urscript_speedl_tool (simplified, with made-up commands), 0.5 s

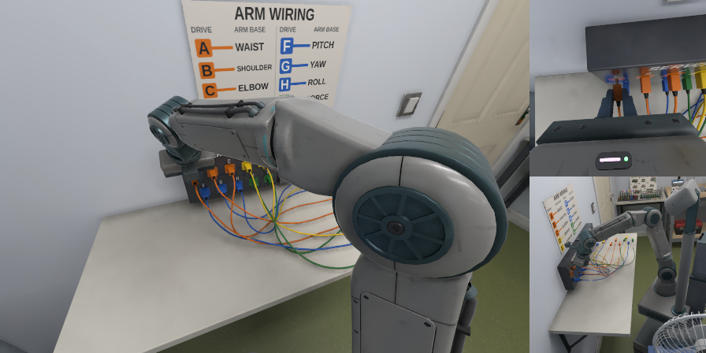R -191 330 453, -16 88 46, 94 0 34, 15. Base. Head 6 36. Camera 464, 0 58 81, 100 0 0

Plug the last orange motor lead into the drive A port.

speedl(in_tool([0.024, 0.003, 0.012, 0.00, 0.00, 0.00]), a=5)
rq_move(255)
set_base([-0.001, 0.000, 0.002])
set_head([0.00, 0.00])
